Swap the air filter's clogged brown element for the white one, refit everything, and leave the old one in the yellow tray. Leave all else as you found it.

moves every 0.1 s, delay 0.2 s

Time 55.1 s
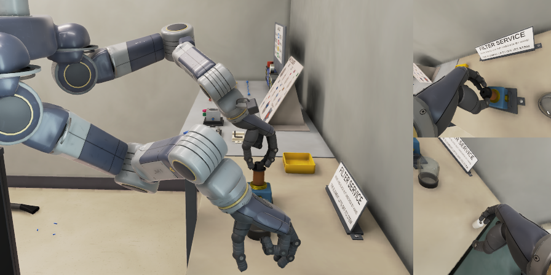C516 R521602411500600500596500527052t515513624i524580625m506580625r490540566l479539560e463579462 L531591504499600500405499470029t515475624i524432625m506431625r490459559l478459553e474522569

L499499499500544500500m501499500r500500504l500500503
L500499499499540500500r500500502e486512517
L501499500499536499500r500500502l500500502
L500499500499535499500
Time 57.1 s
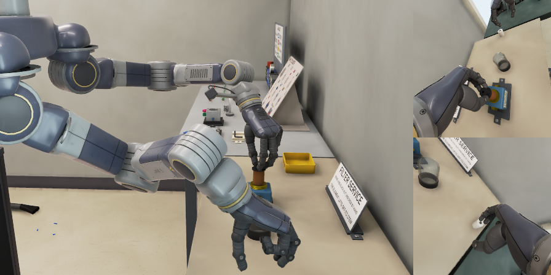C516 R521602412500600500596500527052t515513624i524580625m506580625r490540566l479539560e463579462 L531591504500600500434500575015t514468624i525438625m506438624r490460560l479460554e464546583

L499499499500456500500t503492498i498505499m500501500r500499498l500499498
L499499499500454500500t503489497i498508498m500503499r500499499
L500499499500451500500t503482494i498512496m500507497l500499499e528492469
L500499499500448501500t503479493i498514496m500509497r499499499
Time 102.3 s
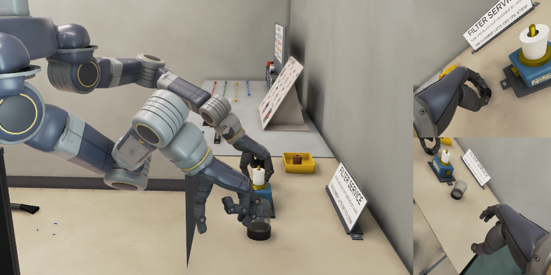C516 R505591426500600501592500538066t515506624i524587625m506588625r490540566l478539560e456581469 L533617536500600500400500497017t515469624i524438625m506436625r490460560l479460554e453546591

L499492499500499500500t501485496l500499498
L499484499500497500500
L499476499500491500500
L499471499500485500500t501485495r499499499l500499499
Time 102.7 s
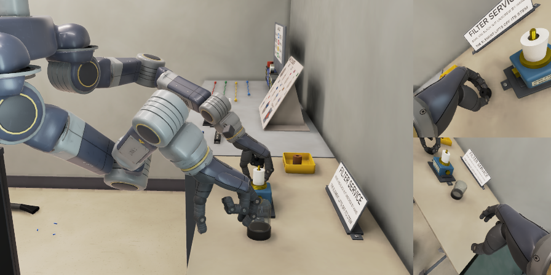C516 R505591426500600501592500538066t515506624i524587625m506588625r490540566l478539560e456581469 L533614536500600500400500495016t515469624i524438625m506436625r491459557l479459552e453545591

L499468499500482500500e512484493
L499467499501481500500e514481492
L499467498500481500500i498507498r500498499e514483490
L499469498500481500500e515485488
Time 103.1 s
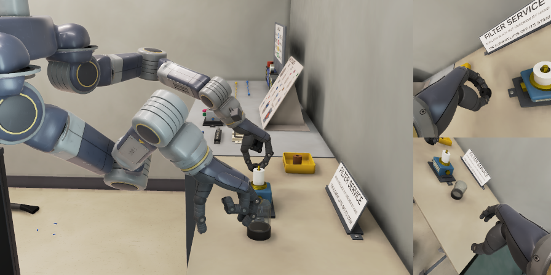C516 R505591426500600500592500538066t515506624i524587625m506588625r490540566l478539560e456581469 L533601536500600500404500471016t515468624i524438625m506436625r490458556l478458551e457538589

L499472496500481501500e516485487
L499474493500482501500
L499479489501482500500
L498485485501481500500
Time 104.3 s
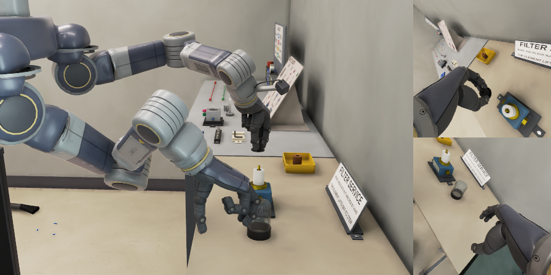C516 R505591425500600501592500538066t515506624i524587625m506588625r490540566l478539560e455581469 L532584515500600500460500409016t515468624i523438625m506436625r490457556l478458551e482525557

L497501476500484500500e508489465
L498505481500487500500e506494471
L498509489500492500500e504499481
L499511496e502502491
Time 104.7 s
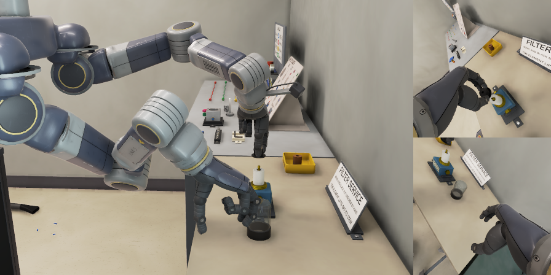C516 R505591425500600501592499538066t515506624i524587625m506588625r490540566l478539560e455581469 L531585504500600501484501401016t515468624i523438625m506436625r490457556l478458551e485520542

L499508499e501502497
L499502500499500500500
hold
hold
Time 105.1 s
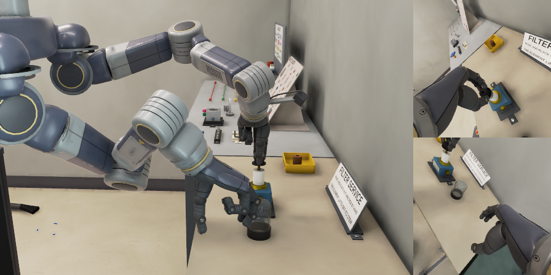C516 R505591425500600501592499538066t515506624i524587625m506588625r490540566l478539560e455580469 L531588503500600500485500401016t515468624i523438625m506436625r490457556l478458551e486520540

L499501499
L499503499
L499504499
L499504500
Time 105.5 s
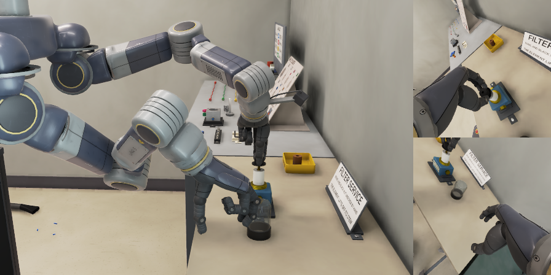C516 R505591425500600501592499538066t515506624i524587625m506588625r490540566l478539560e455581469 L531589503500600500485500401016t515468624i523438625m506436625r490457556l478458551e486521540

L499504500
L499504500
hold
hold
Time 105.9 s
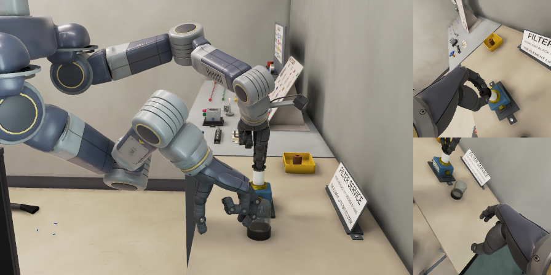C516 R505591425500600501592499538066t515506624i524587625m506588625r490540566l478539560e455581469 L531591503500600500485500401016t515469624i523438625m506436625r490457556l478458551e486522540

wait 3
L498500501
hold
hold
L499501500500509500500m499509496
L499501500500521500500t501483495i499508498
L499500500500536500500t501483494i499508497e491487523
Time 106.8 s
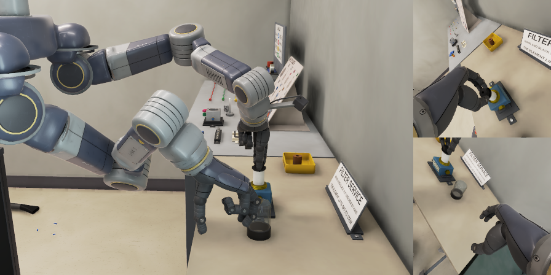C516 R505591425500600501592499538066t515506624i524587625m506588625r490540566l478539560e455580469 L531591503500600500484500401016t515469624i523438625m506437625r490457556l478458551e486521541

L499501500500549500500t501482494m500510496
L498501500500555500500m500509496e481486542
L498500500499555500500t501480493i499508498m500510496
L498500500500554500500t501478492i499509497m500511495e475495546
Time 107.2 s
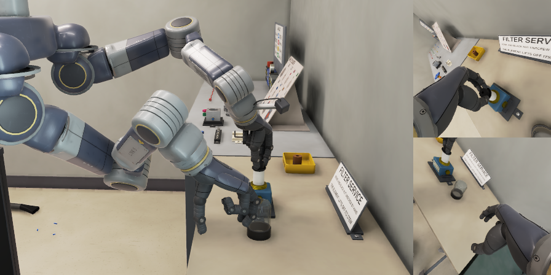C516 R505591425500600501592499538066t515506624i524587625m506588625r490540566l478539560e456581469 L531591503500600500432500427016t515469624i523439625m506437625r490457556l478458551e480516554

L498501500500553500500i499510497
L498501500500549500500e476519542
L498501500500544500500t501479492i498509497
L498501500499540501500t501480493m500510496
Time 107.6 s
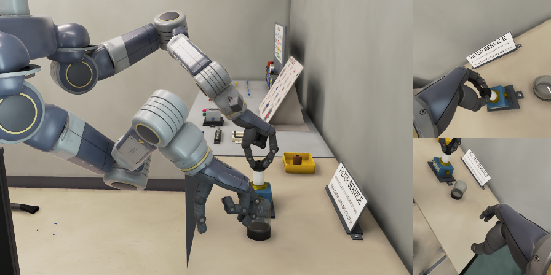C516 R505591425500600501592499538066t515506624i524587625m506588625r490540566l478539560e455581469 L531591503500600500400500498015t515468624i524439625m506437624r490457556l478458551e470517573

L498501500499537501500t501481494
L499501500500536500500t501482494i498509497
L499500500500535499500t501483494i498508497m500510496
L499500500500536500500i498507498m500509496e501546505
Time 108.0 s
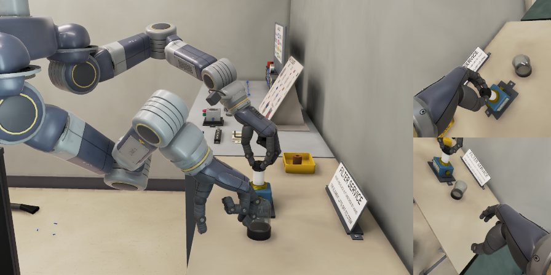C516 R505591425500600501592500538066t515506624i524587625m506588625r490540566l478539560e456581469 L530591503500600500415500553015t515468624i524439625m506437625r490457556l478458551e464526582

L499500500500539500500t501484495e507557495
L499500500500541500500t501483494i499508497e513553484
L499501500500546500500t501482494i499509497m500510496
L499501500500549500500t501486496i499507498m500508497
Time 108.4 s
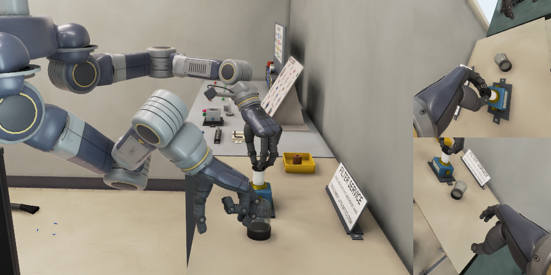C516 R505591426500600501592499538066t515506624i524587625m506588625r490540566l478539560e456581469 L531591504500600500457500590016t515468624i524438625m506437625r490457556l478458551e466547580

L498500500501540500500t500495499i499502500m500503499
L498500499501526500500t500501500i499499500m500499500
L498500500501506500500t500502500i500497500m500498500e505496494
L499500500501486499500t500502500i500496500m500497500
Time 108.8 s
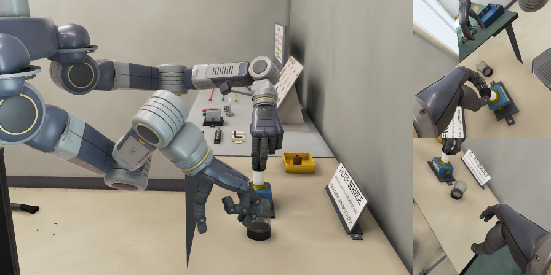C516 R505591425500600501592499538066t515506624i524587625m506588625r490540566l478539560e456581469 L531591504500600499517501599017t514470624i524439625m506437625r490457556l478458551e475550569

L499500500501466499500t501503499i500495500m500496500e481501524
L499500500501453500500t501504500i500495500m500495500r500502504l500502504
L499500500500452500500m500494500l500501503e478489526
L500500499499456499500m500495501r500502506l501502506
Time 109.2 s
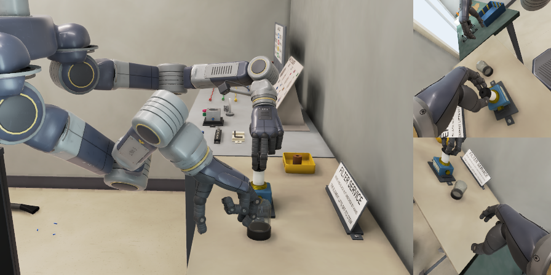C516 R505591425500600501592499538066t515506624i524587625m506588625r490540566l478539560e455580469 L530591504500600501487499599025t515473624i524434625m506433624r490457556l478458551e468549578

L500499498499459500500i500499501m500500501
L499498498500460500500t500501500r500500504l501501504
L499499498500460500500r500500502e504488497
L499499499500458500500r500500502
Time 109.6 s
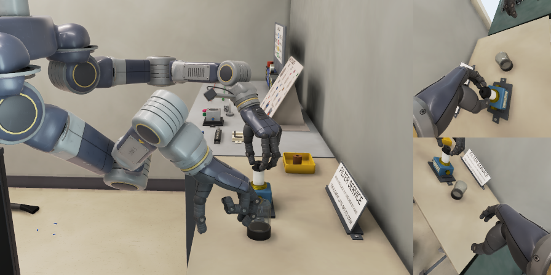C516 R505591426500600501592500538066t515506624i524587625m506588625r490540566l478539560e455581469 L531591504500600500429500571031t515475624i524431626m506429625r490459563l479461557e464541583

L499499499500457500500r500500502l500500501e517488484
L500499499500455500500
L500499499500451500500e528494468
L500499499500448500500e530495461
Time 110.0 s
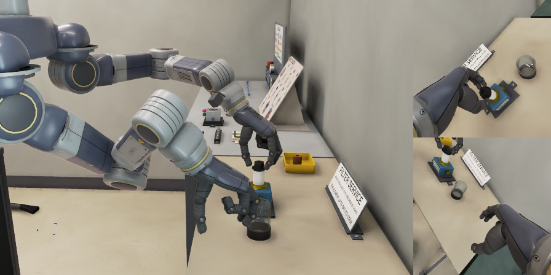C516 R505591426500600500592500538066t515506624i524587625m506588625r490540566l478539560e455581469 L530591504500600500401500516031t515476624i524431626m506430625r490459565l479461559e470537577

L500499499501446500500
L499499499501445500500t500496501i500507500m500505500e527503451
L498500499500446500500e522495452
L498500500500450501500t500495500m500506500e516482456
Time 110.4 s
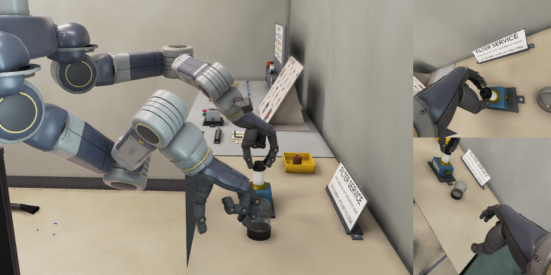C516 R505591425500600501592500538066t515506624i524587625m506588625r490540566l478539560e455580469 L531591504500600500418500443031t515476624i524431626m506430626r490459566l479461560e482537559

L498499500501462501500t500496499i500504499m500502499e510476464
L499499500501478500500t502480494i498511497m500509497r500500498l500499498e504479478
L499499500500499500500t504468487i497517494m499515493r500500497l501500497e499483495
L498499500499519500500t504467485i497517493m499517492r500500497l501500497e495487511
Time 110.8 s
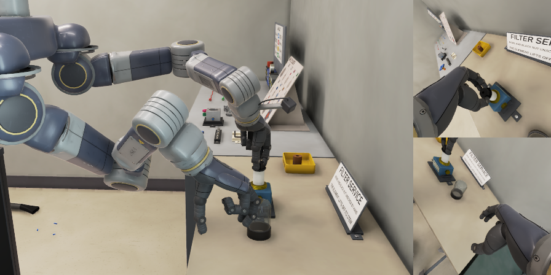C516 R505591425500600501592499538066t515506624i524587625m506588625r490540566l478539560e455580469 L531591503500600500469500405020t515471624i524438626m506435625r490459566l479461560e486528545

L498499500499537500500t503475491i498514495m500514494r500500497l501499497
L499499500500549501500t501478492i498513495m501513494r500500497l501500498
L499499500500553501500t501480493i498511496m501511495r500500497l500500498
L499499500499554500500t501482494m500510496r500500497l500500498
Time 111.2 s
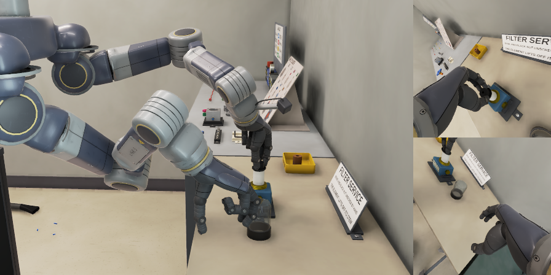C516 R505591425500600501592499538066t515506624i524587625m506588625r490540566l478539560e456581469 L531591503500600500438500422018t516469624i525439626m506435625r490459562l479460556e482524555

L498499500499554500500t500485495i497508497m500508496l500500498e471502548
L498499500499552500500t500488496i498507497m500507497r500499497l500499498e471502541
L498499500500547500500m500509497
L498500500500543500500t500485496i498510497m500511496l500499499
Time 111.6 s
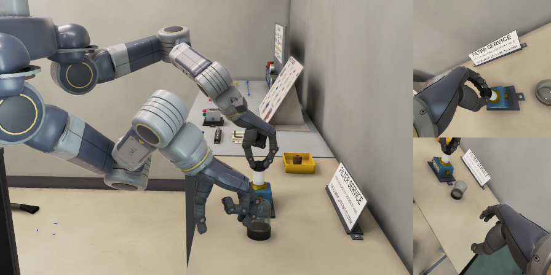C516 R505591425500600501592499538066t515506624i524587625m506588625r490540566l478539560e455580469 L531591503499600500400499500018t516469624i524438626m506434625r490459558l479460553e471524574

L499499500499540500500t501476491i497515495m499515493r499499499l500499499e485515518
L499499500499537500500t502474490m499516493
L499499500499536500500t503474490i497514495m499514494r499498499
L499499500500537500500t503476490i497513495
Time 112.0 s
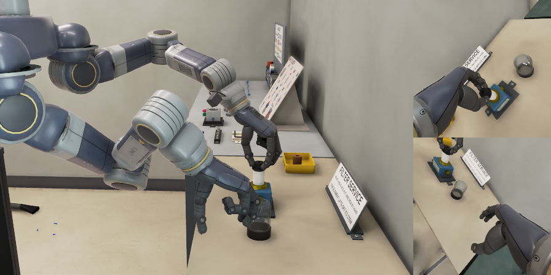C516 R505591425500600501592500538066t515506624i524587625m506588625r490540566l478539560e455581469 L531591503500600501414500551018t515469624i525438625m506434626r490458556l478459551e464529582

L500499500500538500500t503477492i497512496m500513495e506545494
L500499500500540500500t502480493m500512495e512548485
L499499500500545500500i498512496m500511495
L499499500501550500500t500484495i498510497m500509496
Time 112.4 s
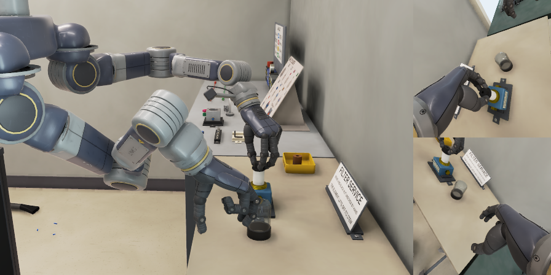C516 R505591425500600501592499538066t515506624i524587625m506588625r490540566l478539560e455580469 L531591504500600500454500589018t516469624i524438626m505435626r489457556l478459551e466546581

L499499499501543500500t500493499i499504499m500504499
L499499499500529500500t500501500i500499500m500499500
L499499499500509500500t500501500i500498500m500498500e506497492
L499499499501489500500t500502500i500496500m500496500
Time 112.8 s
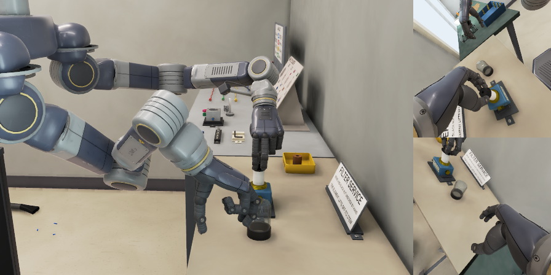C516 R505591425500600501592500538066t515506624i524587625m506588625r490540566l478539560e455580469 L531591504500600500516500599019t516470624i524438626m505435626r489457556l478459551e475550569

L499499500501469500500t500503500i500495500m500495500e483501522
L499500500501455500500t500505500i500494500r500502503l500500502e475498530
L498499500500452499500m501499500r500501503l500501503
L498499499499456499500r500502506l501502506e482484521
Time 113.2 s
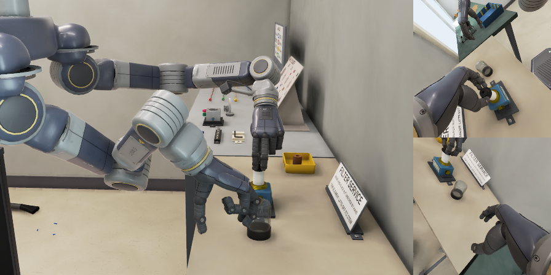C516 R505591425500600501592499538066t515506624i524587625m506588625r490540566l478539560e455580469 L531591504499600501481499598028t516474624i524432626m505429626r490457557l478459552e469549577

L499499499499458500500r500500504
L499499499500459500500t499500500m500501500r500500502l500500503e497481504
L499499498500460500500r500500502l500500502
L499500498499459500500
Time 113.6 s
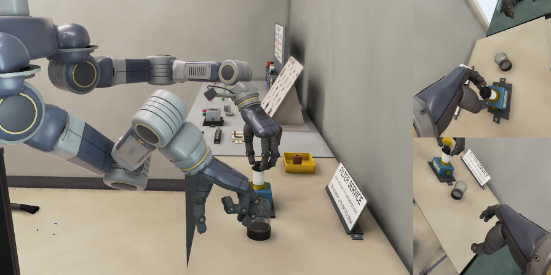C516 R505591426500600501592500538066t515506624i524587625m506588625r490540566l478539560e455580469 L531591504500600501431500573032t516476624i524430626m506430626r490459562l478461557e464541583

L499500499500458500500r500500502
L500499499500456500500r500500502l501500501e522491477
L500498499500452500500
L500499499500448500500r500501501e530496462
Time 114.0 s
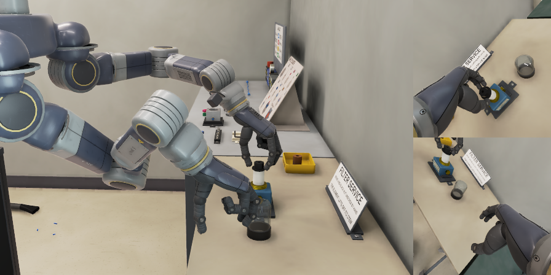C516 R505591426500600500592500538066t515506624i524587625m506588625r490540566l478539560e455580469 L530591504500600500402500520031t515476624i524430626m506430626r490459564l478461559e469536578

L500499499500446500500r500501501
L499499499501445500500e528500451
L498500499501445501500e524497450
L498499499501448501500t500496500i500505500m500505500e518484452
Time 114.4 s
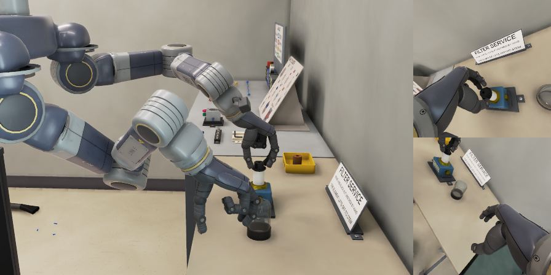C516 R505591425500600501592499538066t515506624i524587625m506588625r490540566l478539560e455581469 L531591504500600499416500446031t515476624i524430626m506430626r490460566l479461559e481536560

L498499499500459501500t500495500i500506500m500506500e511477462
L498499500500473500500t500495500i500506500m500506500e505481475
L498499501500486500500t500495500i500504500m500504500
L499499500t501486496i499507498m500507497r500500499l500500499
